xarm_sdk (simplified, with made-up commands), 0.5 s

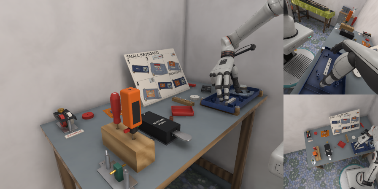R 455 -81 61, -29 -1 -96, -8 100 2, 136, tips 21 -16 175, 33 148 177, 9 146 179, -14 57 94, -30 55 84. Camera 55 762 364, 77 -55 -33, -59 -80 -4
arm.set_servo_cartesian([454.6, -81.5, 61.4, 179.1, -17.1, -174.9])
arm.set_gripper_position(850)
arm.move_thumb(21.2, -15.6, 175.1)
arm.move_index(33.3, 148.1, 177.1)
arm.move_middle(8.9, 146.5, 178.5)
arm.move_ring(-13.9, 57.0, 93.8)
arm.move_little(-30.0, 55.4, 84.3)

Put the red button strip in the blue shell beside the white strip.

arm.set_servo_cartesian([468.1, -86.8, 82.5, 179.8, -17.2, -182.3])
arm.set_gripper_position(679)
arm.move_thumb(21.2, 3.1, 176.8)
arm.move_index(33.6, 130.4, 178.4)
arm.move_middle(8.9, 130.4, 178.0)
arm.move_ring(-13.9, 56.9, 93.6)
arm.move_little(-29.7, 55.3, 84.3)
